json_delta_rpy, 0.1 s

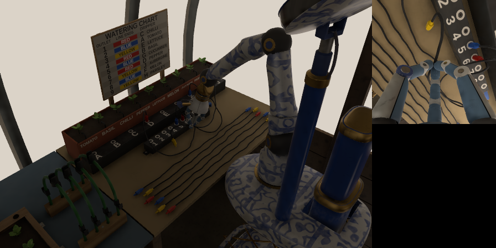R 477 18 113, 23 15 -96, 55 -84 0, 1, tips 0 -10 148, 7 5 147, -4 6 147. Base. Camera -322 887 1037, 55 -57 -62, -73 -68 -1

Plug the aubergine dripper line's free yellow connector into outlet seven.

{"arm": {"position": {"x": -0.2, "y": -2.1, "z": -6.4}, "rotation": {"roll": -0.3, "pitch": 0.1, "yaw": 0.5}, "grip": 0.00}}
